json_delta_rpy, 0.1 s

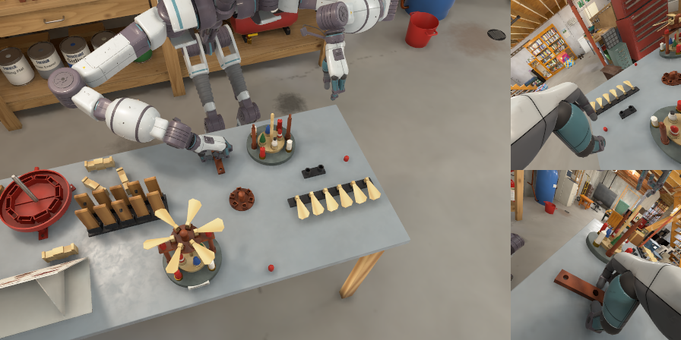R 576 -237 2, 0 6 -100, 20 98 6, 16, tips 24 32 134, 26 82 135, 9 54 93. L 656 194 276, 5 -1 -100, -99 13 -5, 22, tips 21 -28 153, 22 -87 154, 9 -54 93. Base. Camera 1475 -479 1299, -50 23 -83, 42 91 0

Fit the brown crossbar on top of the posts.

{"right": {"position": {"x": -0.1, "y": -0.2, "z": -1.0}, "grip": 0.10, "thumb": {"thumb_x": -0.1, "thumb_y": 1.3, "thumb_z": 0.0}, "index": {"index_x": 1.0, "index_y": -1.6, "index_z": 0.0}}, "left": {"grip": 0.18}}
